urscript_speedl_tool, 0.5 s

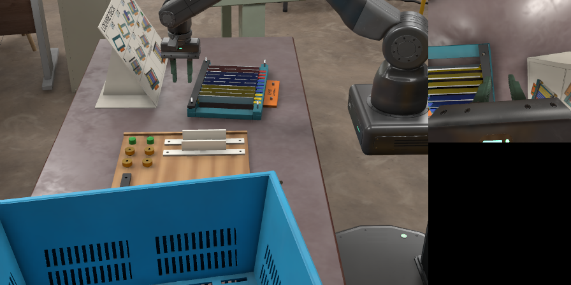R -115 855 1756, 0 100 0, -100 0 10, 34. Base. Camera 951, -1 53 85, 100 2 0

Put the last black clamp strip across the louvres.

speedl(in_tool([0.241, 0.048, -0.001, 0.00, 0.01, -0.05]), a=5)
rq_move(176)
set_base([0.000, 0.000, 0.000])
